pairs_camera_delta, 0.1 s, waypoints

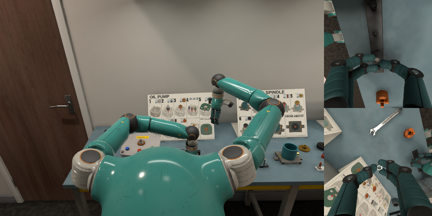R 298 71 1174, 7 88 47, -49 43 -75, 2, tips 0 -10 146, 12 8 147, -12 9 147. L 156 327 1116, 7 88 46, 15 -47 87, 4, tips 0 12 129, 12 -13 131, -12 -6 130. Base. Camera 828, -6 -89 -46

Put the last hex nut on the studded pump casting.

R: position x=+0 y=+0 z=+0 rotation rx=-0.3 ry=+0.0 rz=-0.3 grip=-2 thumb thumb_x=+0 thumb_y=+6 thumb_z=-2 index index_x=+0 index_y=-5 index_z=-2 middle middle_x=+0 middle_y=-4 middle_z=-2 | L: position x=+0 y=-8 z=+4 rotation rx=-0.5 ry=-0.6 rz=+0.1 grip=-3 thumb thumb_x=+0 thumb_y=+0 thumb_z=+0 index index_x=+0 index_y=+3 index_z=-1 middle middle_x=+0 middle_y=+1 middle_z=+0 | base forward=+0 left=-1 turn_left=+0.0
